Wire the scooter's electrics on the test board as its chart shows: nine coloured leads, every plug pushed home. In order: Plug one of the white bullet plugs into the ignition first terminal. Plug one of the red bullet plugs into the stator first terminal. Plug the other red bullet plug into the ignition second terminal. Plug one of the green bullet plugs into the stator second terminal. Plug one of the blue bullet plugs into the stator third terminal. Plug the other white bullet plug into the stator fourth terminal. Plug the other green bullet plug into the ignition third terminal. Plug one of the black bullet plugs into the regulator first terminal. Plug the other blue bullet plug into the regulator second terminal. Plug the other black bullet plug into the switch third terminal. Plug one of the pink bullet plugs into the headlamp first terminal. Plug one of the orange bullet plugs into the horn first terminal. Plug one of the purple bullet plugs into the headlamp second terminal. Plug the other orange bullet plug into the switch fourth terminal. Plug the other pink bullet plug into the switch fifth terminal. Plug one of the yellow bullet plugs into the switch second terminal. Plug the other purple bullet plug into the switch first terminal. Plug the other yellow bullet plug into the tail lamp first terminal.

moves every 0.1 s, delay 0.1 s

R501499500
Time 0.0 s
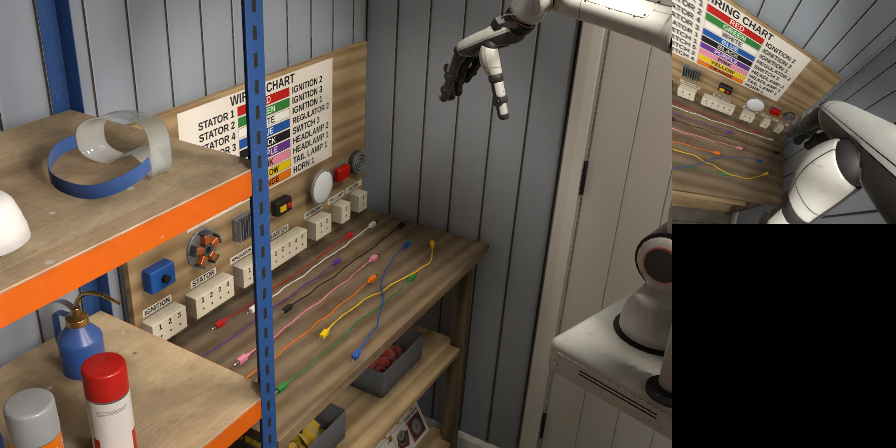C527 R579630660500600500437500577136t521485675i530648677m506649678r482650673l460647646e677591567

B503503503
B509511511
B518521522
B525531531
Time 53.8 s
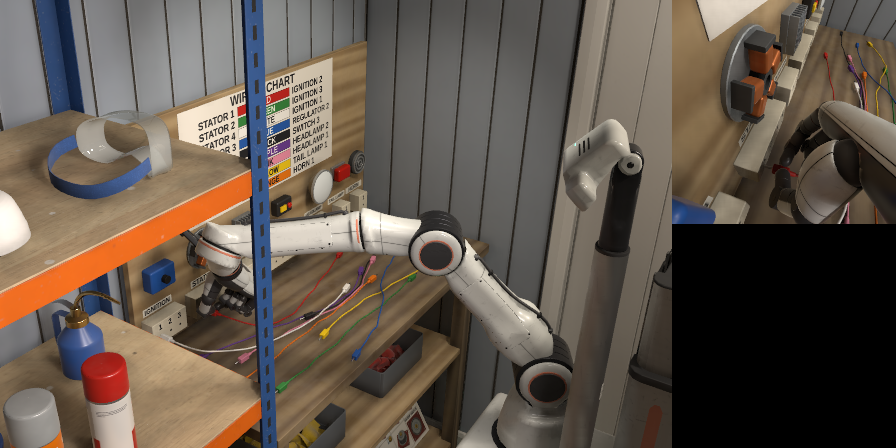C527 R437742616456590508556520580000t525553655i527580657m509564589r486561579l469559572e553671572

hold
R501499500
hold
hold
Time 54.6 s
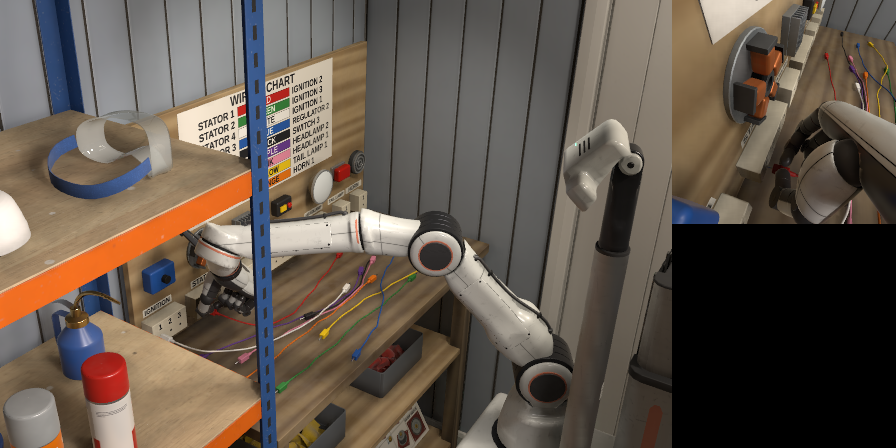C527 R436742617456589508556520580000t525553655i527580657m509564589r486561579l469559572e553672572

hold
R499499502
R497499503
R496500504
R495499504
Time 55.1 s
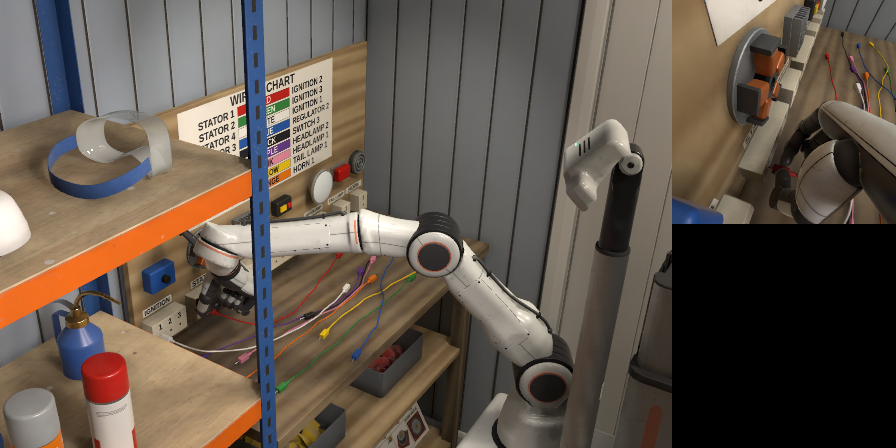C527 R435742617456589508556520580000t525553655i527580657m509564589r486561579l469559572e552672572

R494499505
R493499506500499500500t506521489i503480487
hold
R497500503
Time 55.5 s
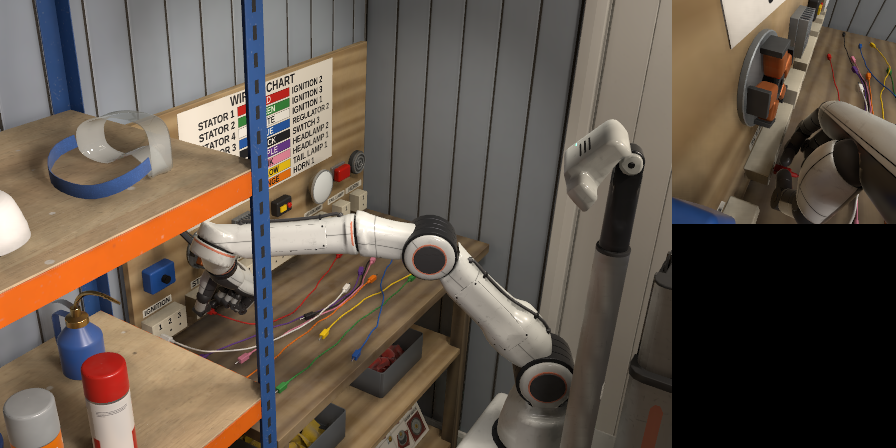C527 R433742618456589508556520580000t523553655i527580657m509564589r486561579l469559572e550674573

hold
hold
R500500502
R501500501
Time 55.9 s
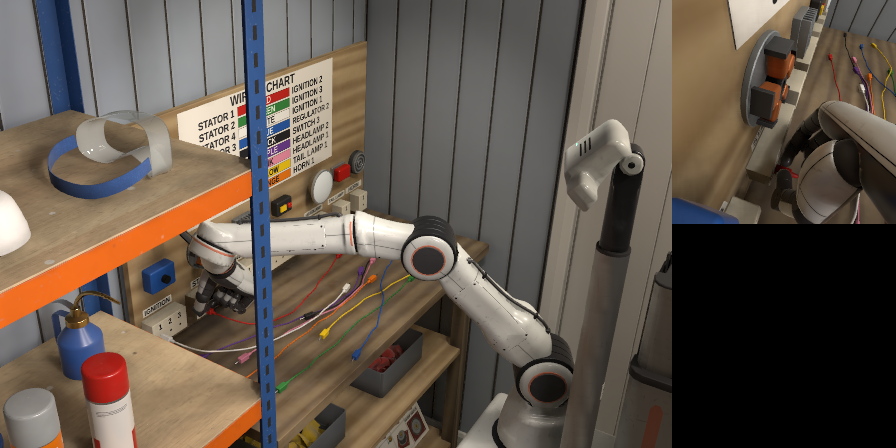C527 R433742618456589508556520581000t523553655i526580657m509564589r486561579l469559572e550674573

R502500500
R503500499
hold
R503499499
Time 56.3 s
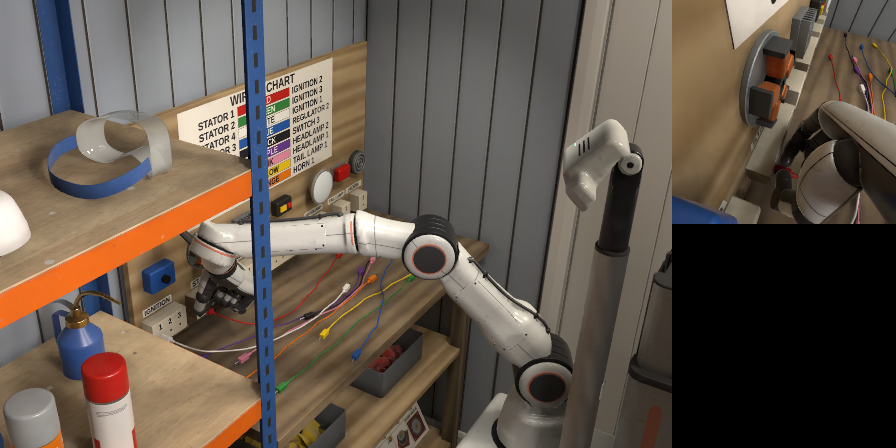C527 R433742618456589508555520581000t523553655i527580657m509564589r486561579l469559572e550674573

hold
R502499500
Rt504516491i502485491
Rt502506497i501495497
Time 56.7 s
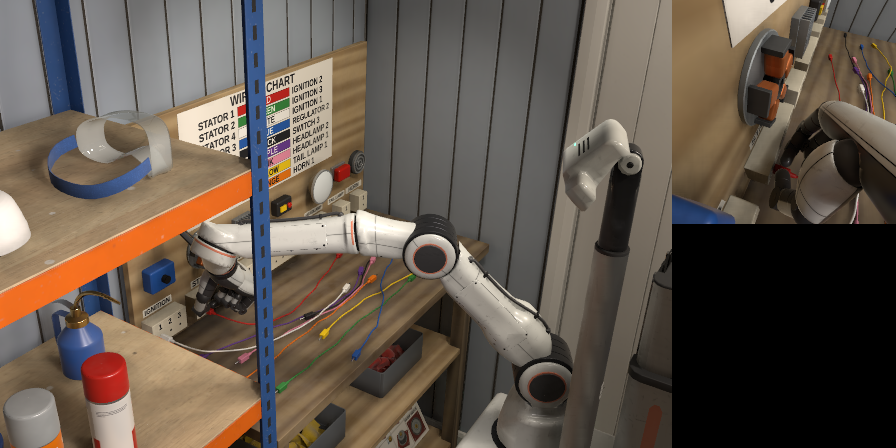C527 R433742618456589508555520581000t525553655i527580657m509564589r486561579l469559572e551673573

Rt500499500i501500500
Ri501502500
Rt499497500
Ri499503500
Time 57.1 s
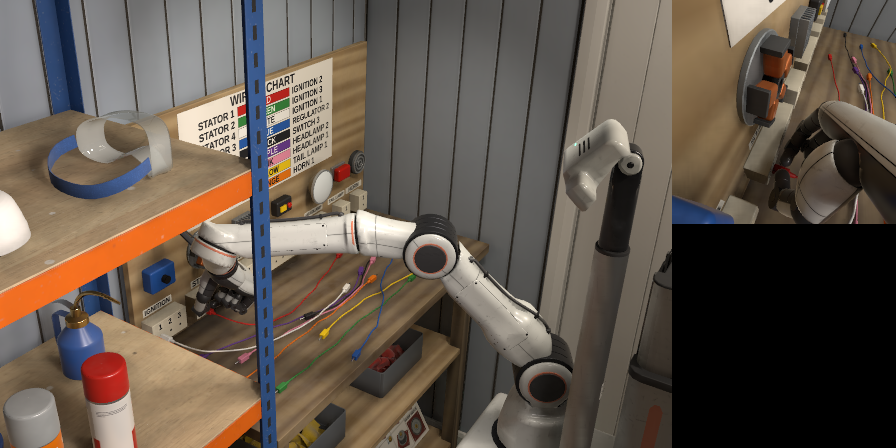C527 R434742618456589508555520581000t525552655i527581657m509564589r486561579l469559572e551673573

Rt500494500i499506500m500499502r500499502l500499502
Ri499506500m500499508
Ri499504500m500499508r500497508l501497507
Rm500500509r500498505l501498505
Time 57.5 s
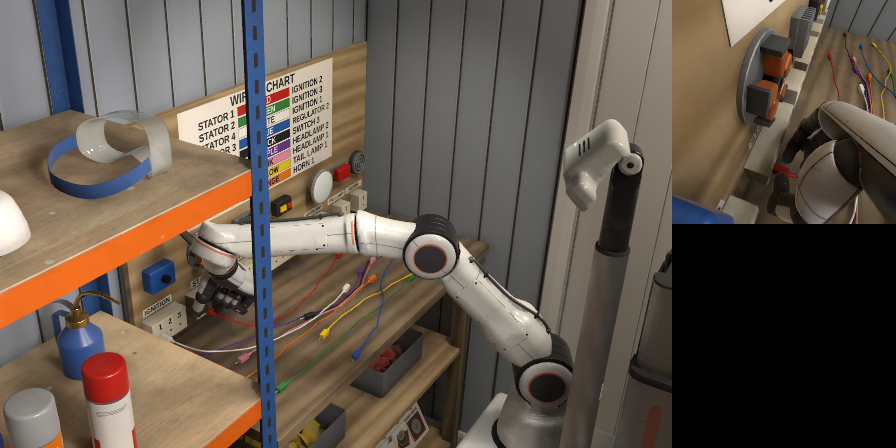C527 R434742618456589508555520581007t525546655i526587657m509563594r486560581l469558574e551673573

Rm500499508r500496506l501497505
Rt500500499m500498506r500497505l501498504
Rm500499505
Rr500500503
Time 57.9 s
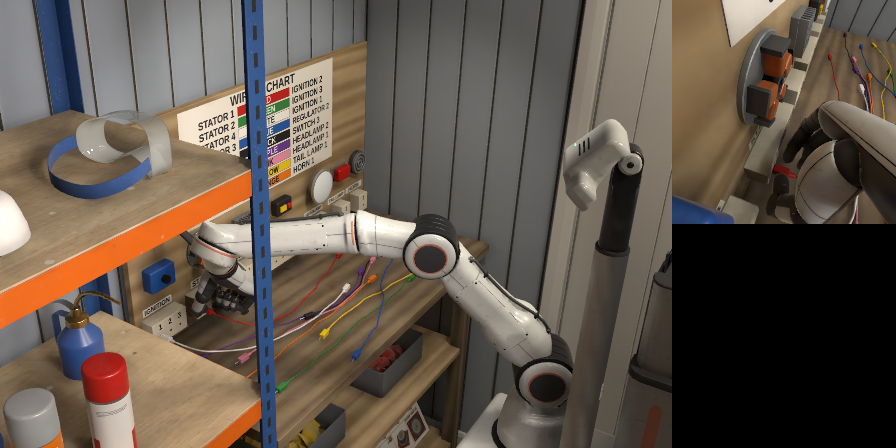C527 R434742618456589508555520581008t525546655i525588657m509561603r486555590l470554581e551673573

Rr500501502l501501502
Rr500501502
Rr500501502l500501502
R503498500t500497500i500503499
R511492499t499494500i499506499
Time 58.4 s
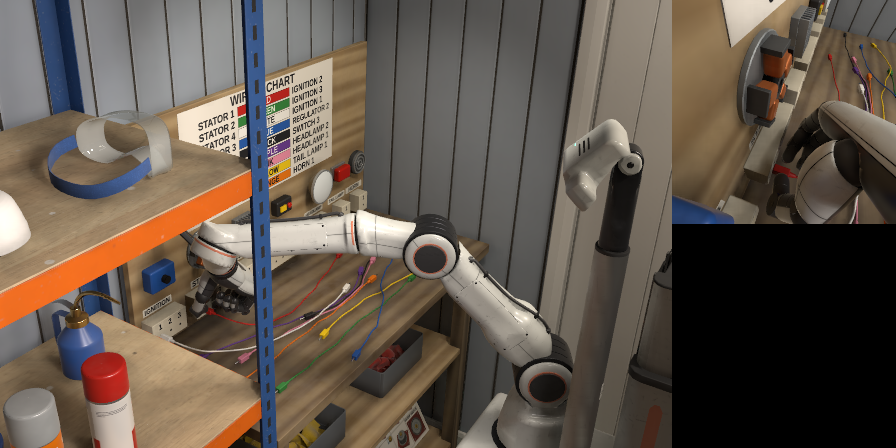C527 R434742618456589508555520581008t525546654i525588657m509562605r486556593l470555584e551673573

R520484499i499506500
R530479507501503500500
R538479517501506500500
R542482528501507499500
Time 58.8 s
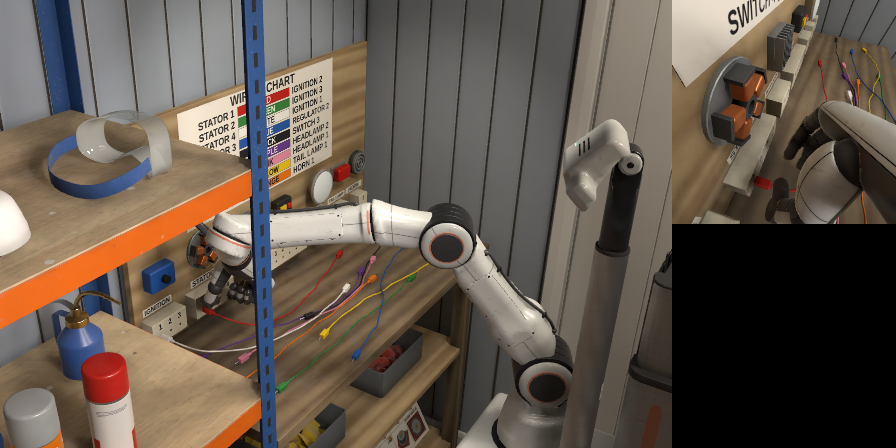C527 R443735620456589510557520579017t524540654i524594657m509562606r486557593l470555584e558667572

R543485536502507498500
R542491542502508498500
R542494545502508498500
R540497546503508498500
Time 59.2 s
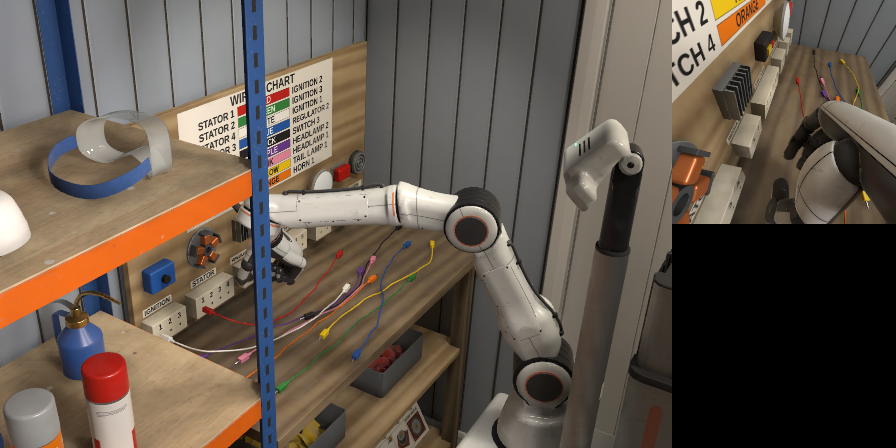C527 R461730637458589517566517573017t524540654i524594657m509562606r486557593l470555584e570660575

R539499546503508498500
R539501547503508498500
R539503548503508499500
R537505547502507499500
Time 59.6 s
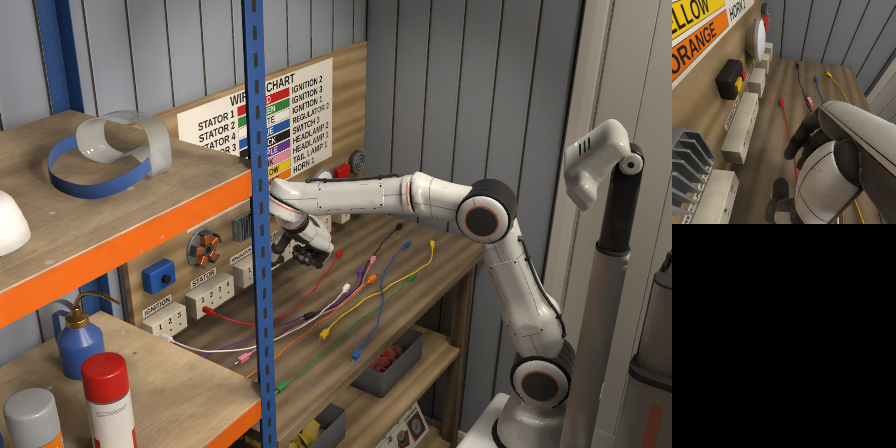C527 R477730658461589524573514567017t524540654i524594657m509562606r486557593l470555584e576658579

R537508547502507498500
R536510547503508498500
R535512547503508498500
R533515546503508498500
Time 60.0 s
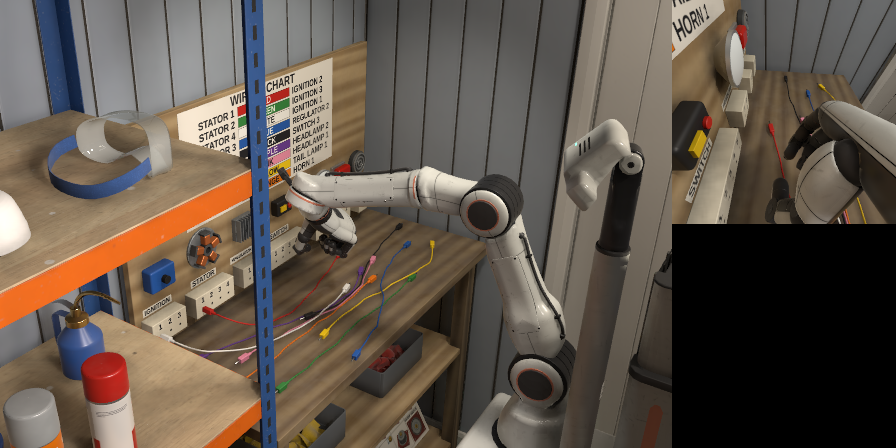C527 R493734679465589530580511559017t524540654i524594657m509562606r486557593l470555584e580657584

R532517543503508498500
R527519538503507499500
R521520532502506499500
R513520523502504499500
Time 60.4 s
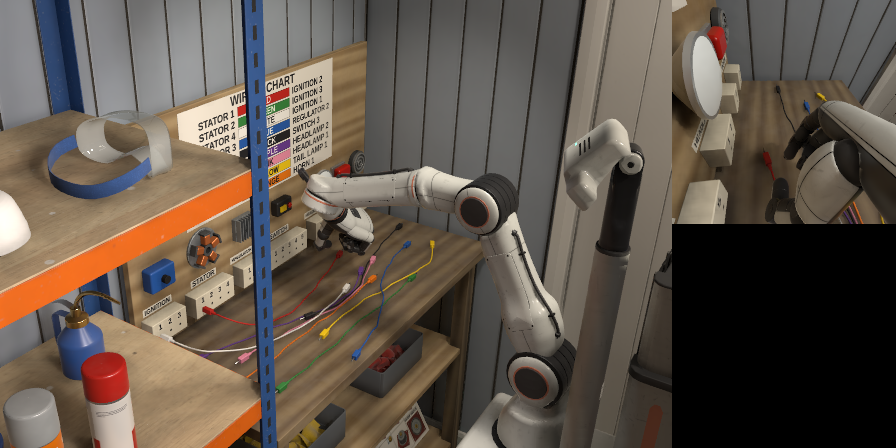C527 R505741697470588536586508551017t524540654i524594657m509562606r486557593l470555584e579660591

R506518515
R502511507
hold
hold
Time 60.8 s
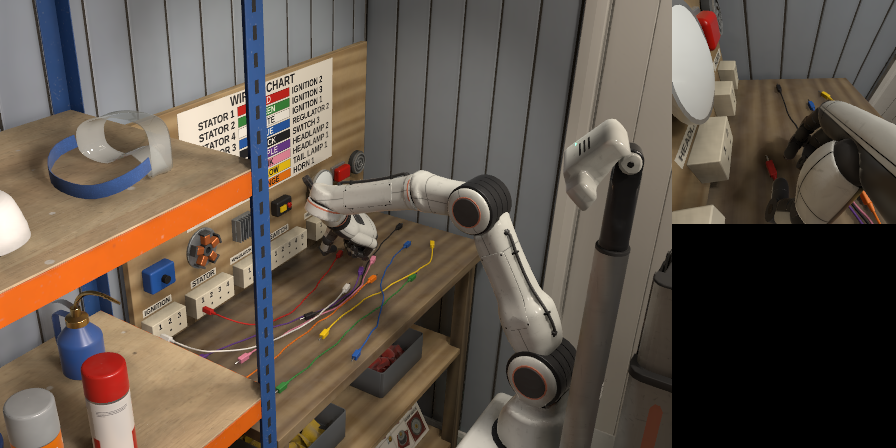C527 R508748703472588538587507549017t524540654i524594657m509562606r486557593l470555584e576662595

hold
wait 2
R500500499
hold
hold
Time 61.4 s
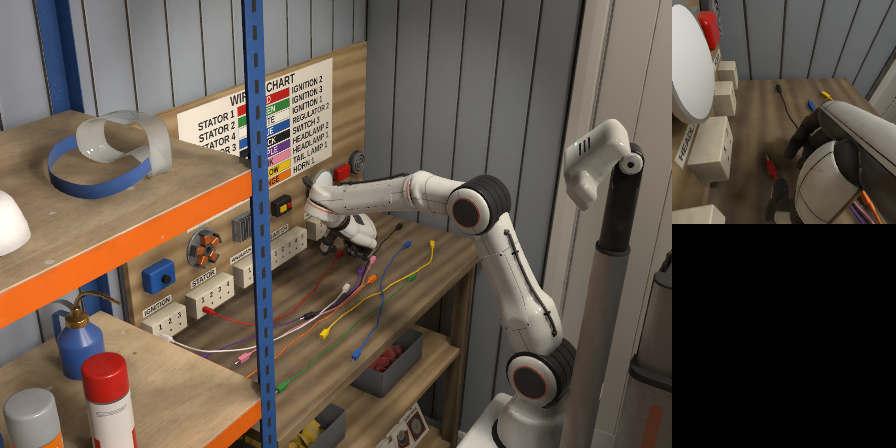C527 R508748703472588538587507549017t524540654i524594657m509562606r486557593l470555584e576662595

hold
R500499501
R500499503
R500500505500501500500
R500500505
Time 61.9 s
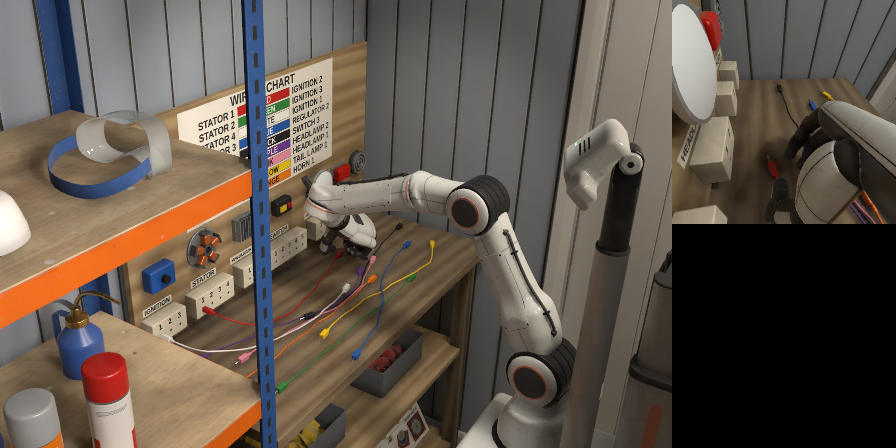C527 R507748704472588538587507549017t524540654i524594657m509562606r486557593l470555584e576662595

R500500505
R500500505
R499501505
R499502505
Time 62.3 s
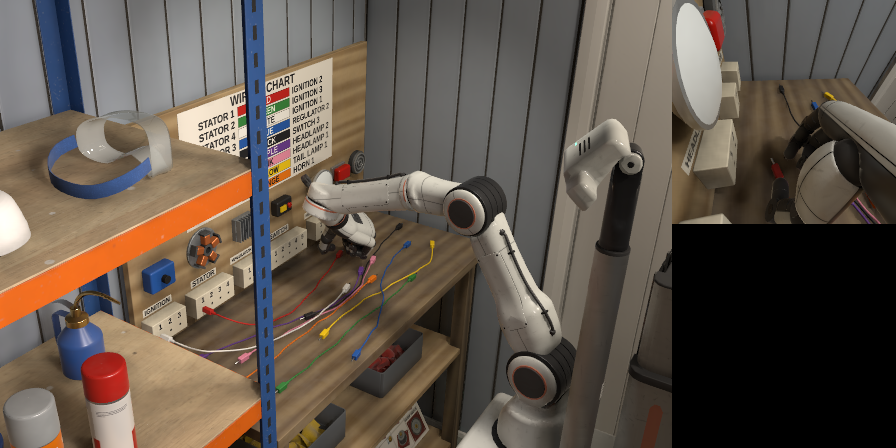C527 R507749706472588538587507548017t524540654i524594657m509562606r486557593l470555584e574664597

R500502504
R500502503
R500503502
R500504502
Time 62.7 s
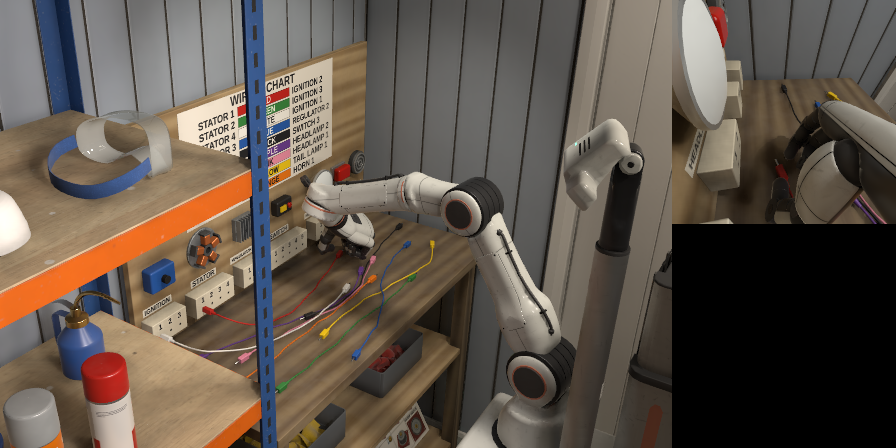C527 R506750708472588538587507548017t524540654i524594657m509562606r486557593l470555584e573665598

R501505501
R501505500
R501505500
R500505500
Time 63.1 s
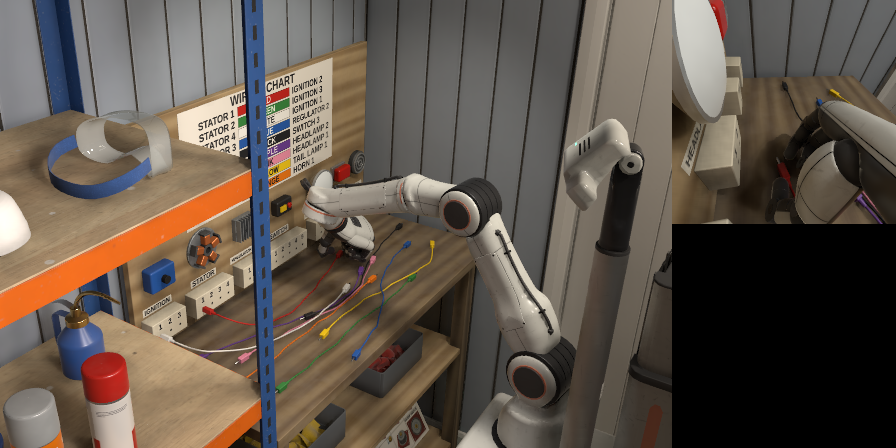C527 R506753709472588538587507548017t524540654i524594657m509562606r486557593l470555584e573666599

R500505500
R501504499
R501504499
R501505499
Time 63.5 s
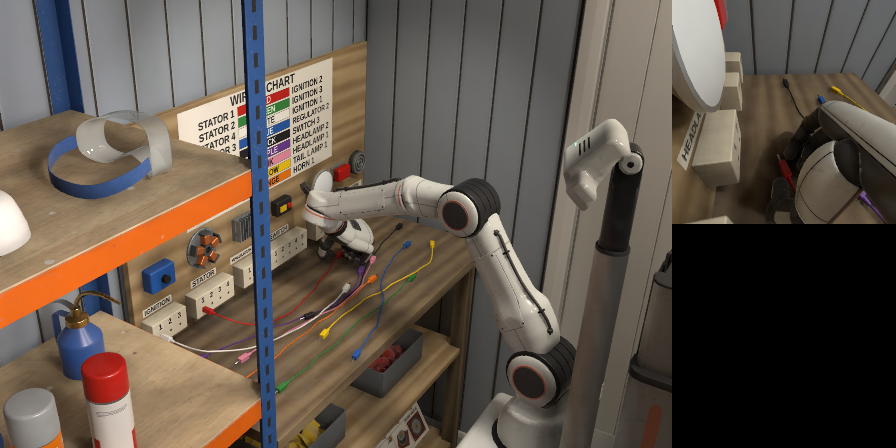C527 R506755709472588538587506548017t524540654i524594656m509562606r486557593l470555584e572666600

R501499500
R500498499
hold
hold
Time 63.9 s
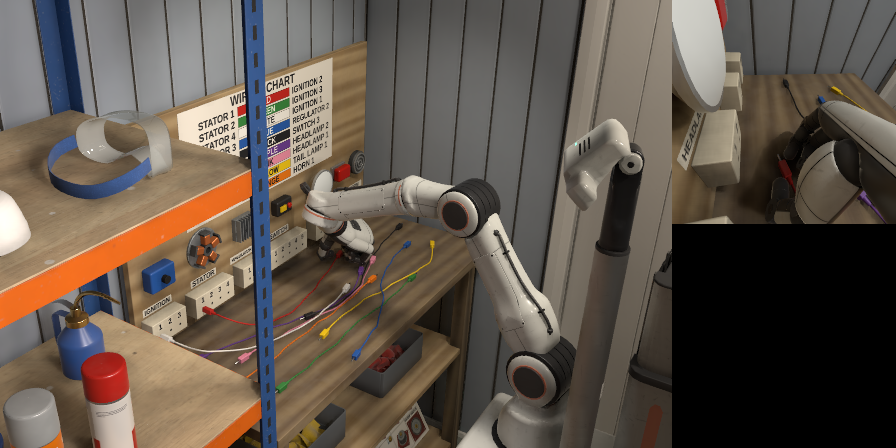C527 R506755709473588538587506548017t524540654i524594657m509562606r486557593l470555584e572666600

hold
hold
hold
R501498499
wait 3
Rt501507500i501495500
hold
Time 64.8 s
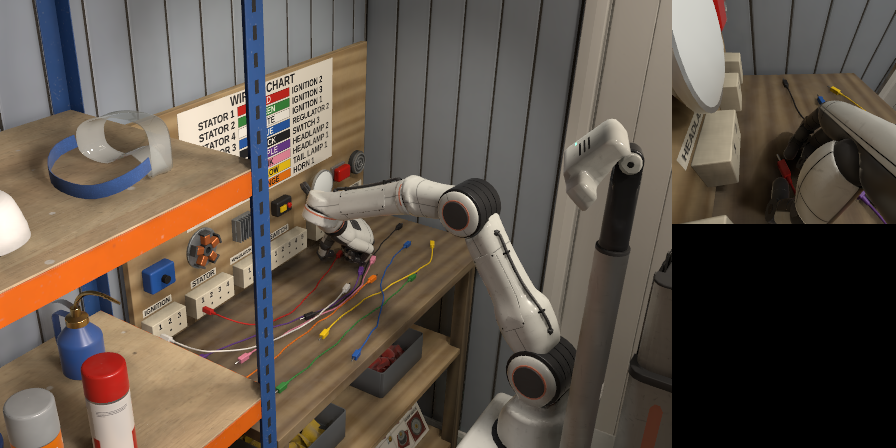C527 R506755709472588538587507548017t524540654i524594657m509562606r486557593l470555584e572666600

Ri500495500
Rt500502500i500495500
Ri500495500
Ri500498500
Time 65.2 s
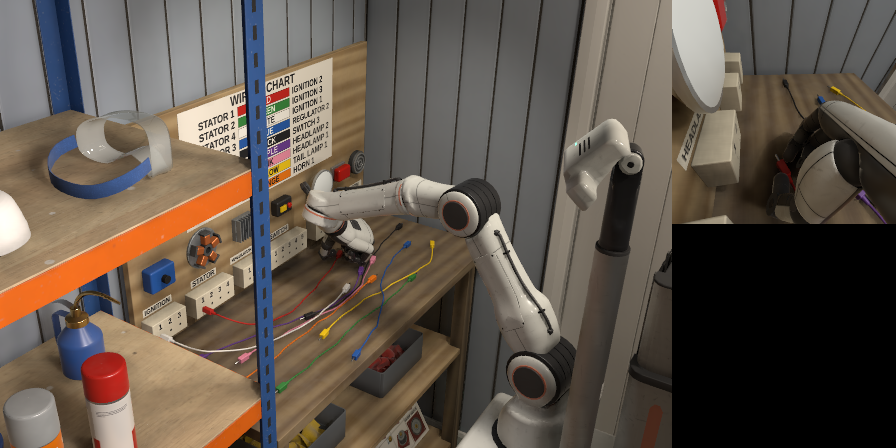C527 R506755709472588538587507548007t525546654i525589657m509562606r486557593l470555584e572666600

Rt500500499i500498498m500500499
Rt500503498i501495497m500500495r500501496l501501497
Rt501507497i502491496r500500496l501501496
Rm500500495r500500496
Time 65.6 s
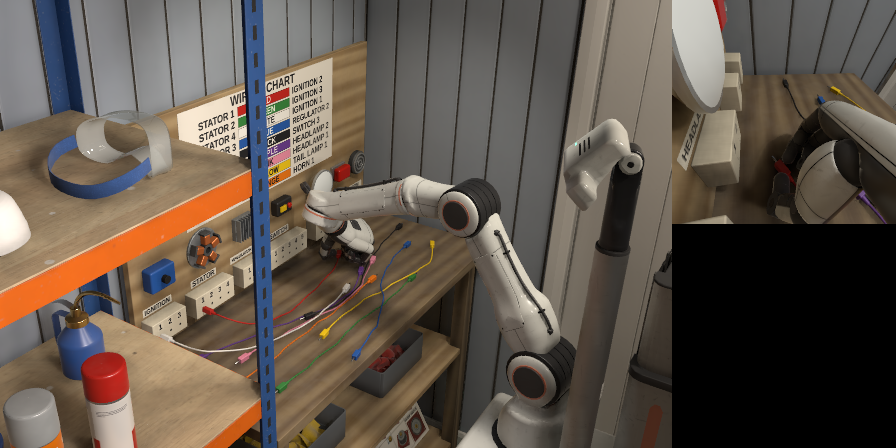C527 R506755709472588538587507548005t525547654i525585656m509562604r486557593l470556584e572666600

Rt501506498i501494498m500500495r500500496l501501496
Rt500505499i500495499r500500496
Rm500500496r500501496l500501497
Rt500506498i501494498m500500496r499501496l500501497
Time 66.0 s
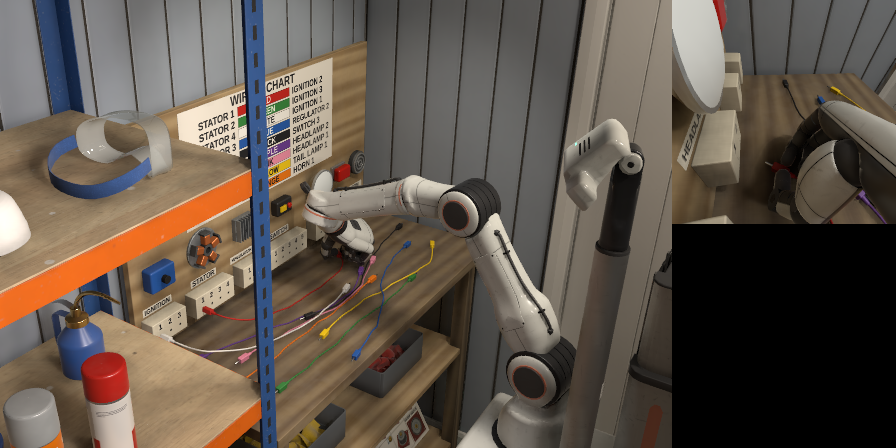C527 R506754709472588538587507548000t525551653i526580654m509562597r486557587l470557578e572666600

Rt500507497i501493497m500500496r499501496l500501497
R506499496t501513494i502488494m500501496l500501497
R515497490t502518491i503483491r500502497l500501497
R525492480500499501500t502519491m500501497l500501498
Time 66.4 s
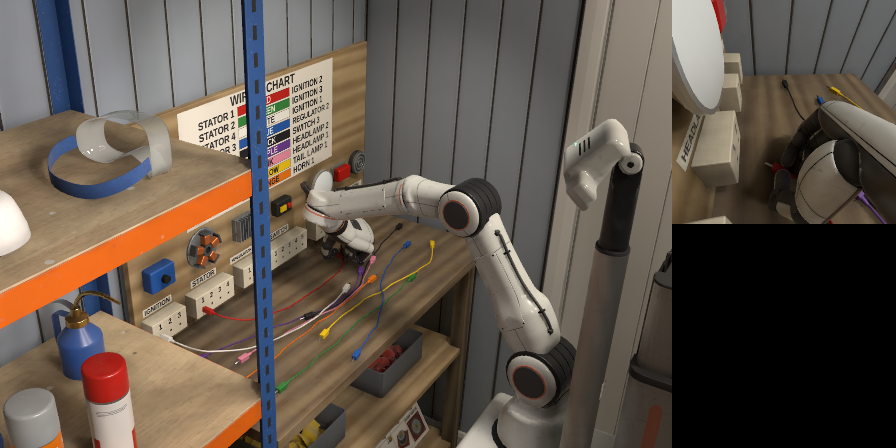C527 R507754708472588538587506548000t525551653i526579655m510562592r486558582l469558575e573665599

R531486472499498501500t503520490i502481489m500501498r500502498
R531480463498497501500t503520490r499502498
R526476455498496502500t503514494i497488494l500500499
R517473449498495503500i501486493
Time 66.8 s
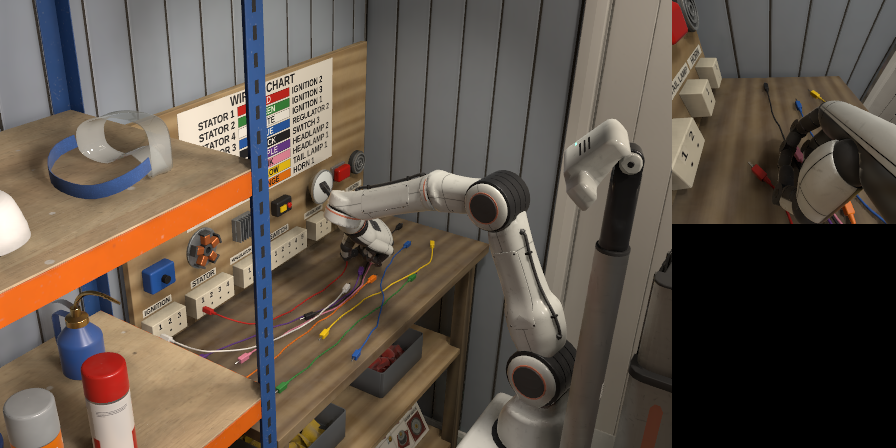C527 R519749697470588537586508551000t523559650i529572652m509564589r486560580l469559573e586656588

R507477457498495502500t502499504i499501504m499498516r500496514l501496512
R501489479t502500503i498501503
Rt502501502
Rt503507497i501493496m500501502r500501502l501500501
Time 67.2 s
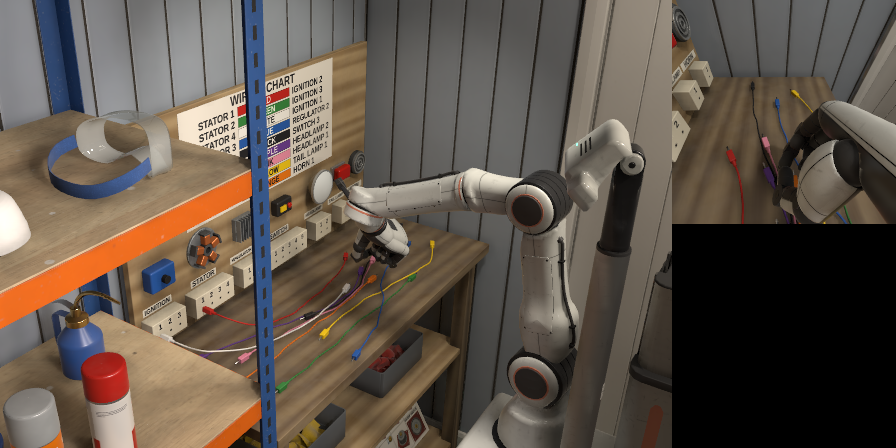C527 R523740680464587534582512556000t522557654i527574657m509561602r486557590l469555582e599651575

Rt503508496i502491495m500500495r500500496l501501496
R501499500500500500500t502503499i501496498l502501496
Rt502500499i500499499m500500495r500500496l501501496
Rm500500496r500501496l500501497
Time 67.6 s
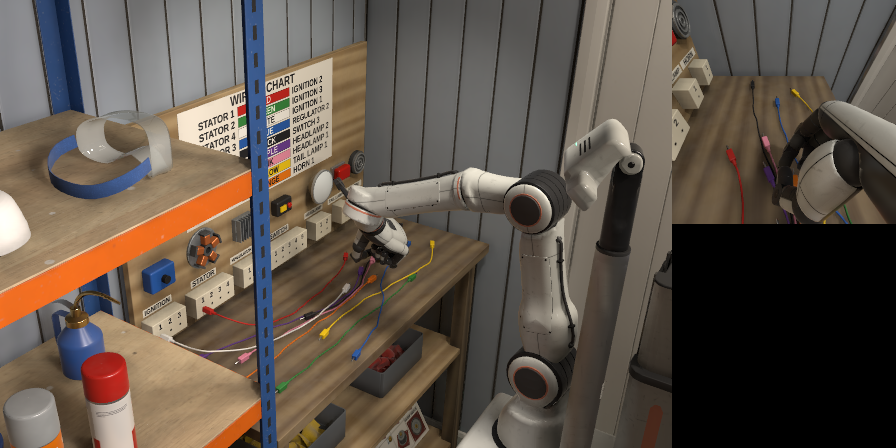C527 R523740680465587533582512556000t523558654i527573656m509561600r486557590l470556581e599651576

Rt501500499m500500496l500501497
Rm500501498r500501498
Rr500501499
R498496503500501499500t501500500i500501500m500501501r500501500l501500501
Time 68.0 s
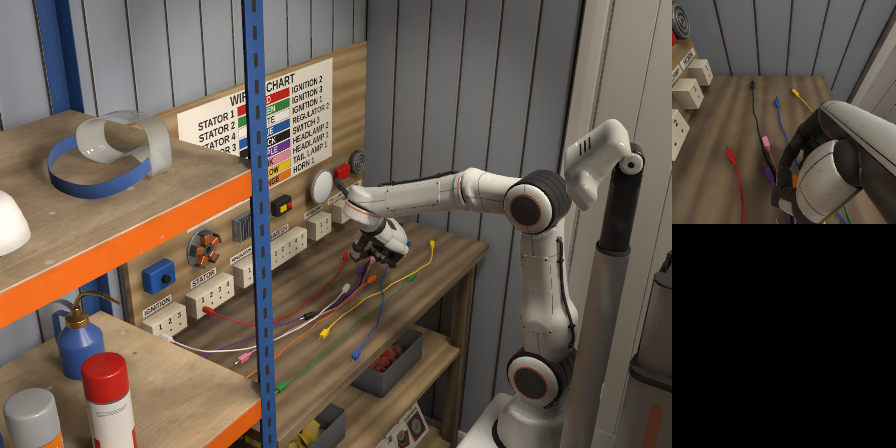C527 R523740680465587533582512556000t523556654i527574656m509562596r486558586l470557577e599651576

R495491509500501498500t501494500i499508500m500500503r500500503l500499502
R489494519500502496500t501488500i498514500r500501505
R484503529501504494500t500488500i498514500m500500503r500501505l500499502
R481512533501505494500t500492501m500500503r500500503l500500502
